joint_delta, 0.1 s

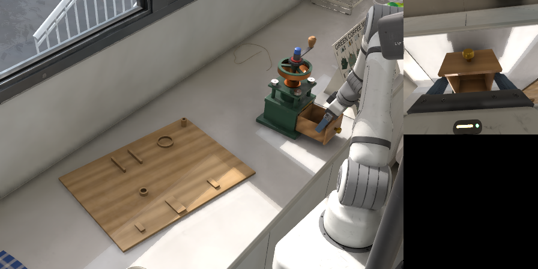R joints 60 44 106 46 28 -105, 405 -443 78, 37 3 -93, -8 100 0, 101. Torso joints 536. Base. Camera -281 953 1233, 52 -57 -64, -73 -69 2

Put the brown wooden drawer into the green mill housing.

R499498500503502501490 B500500500
